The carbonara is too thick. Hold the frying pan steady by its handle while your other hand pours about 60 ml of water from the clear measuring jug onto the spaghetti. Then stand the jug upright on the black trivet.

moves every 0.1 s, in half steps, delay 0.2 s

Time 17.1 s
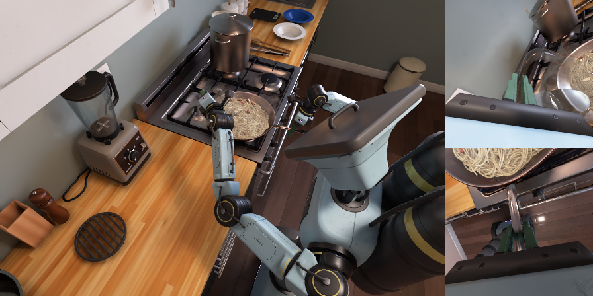C552 R583725446468594491545523586019e668704446 L487675458467517593554584504009e514696339

L439502426504486470500
L442502423505484468500e472526458
L444504422506484467500e474524456
L447506425509486466500e478526457
L446508424509486466500e487532464
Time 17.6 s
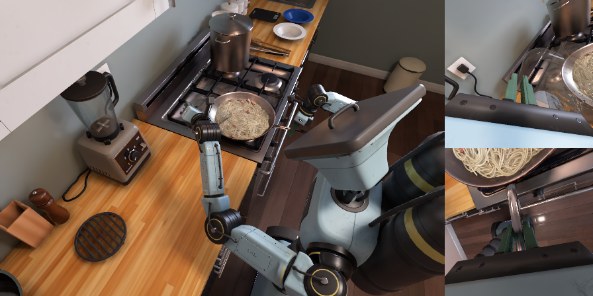C552 R583725446468594491545523586019e668705445 L472675439462524589573567513009e506702329

L447510422509486466500e502542476
Re502492501 L447512422511486468500e511546483
L444516419512486469500e509542482
L444516417512486469500e511536486
L443518414512486469500e507530482
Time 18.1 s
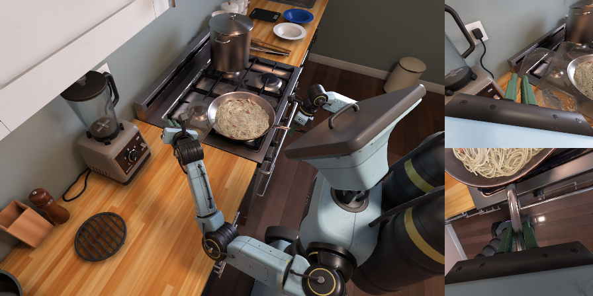C552 R583725446468594491545523586019e669704445 L457678418459528587587540528009e504712320

L442520415511486470500e505526484
L439522416511486473500e506524487
L441522417512486476500
L439524416511484480500
L441522417510486485500
